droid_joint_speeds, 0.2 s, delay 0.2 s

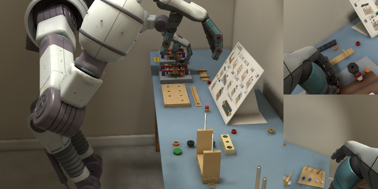R joints 32 70 34 117 69 -112 24, 470 -601 1352, 1 1 -100, 96 -26 1, 119, tips 21 -14 152, 30 130 154, 6 130 155. L joints 4 69 1 103 58 -49 16, 585 586 890, -1 1 -100, -100 -1 1, 28, tips 21 -33 154, 34 -82 154, 9 -81 155. Torso joints 530. Base. Camera 331 -1613 1696, 0 91 -42, 100 -2 -3

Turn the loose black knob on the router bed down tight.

[0.00, -0.01, 0.01, 0.00, 0.00, -0.01, -0.01, 0.00, 0.000, 0.000, 0.000, 0.000, 0.000, 0.000, 0.000, 0.000, 0.000, -0.02, 0.00, 0.02, 0.01, 0.00, 0.00, 0.01, 0.91, 0.007, -0.061, -0.012, 0.000, 0.000, 0.000, -0.002, 0.005, -0.008, 0.000, 0.000, -0.001, 0.00]
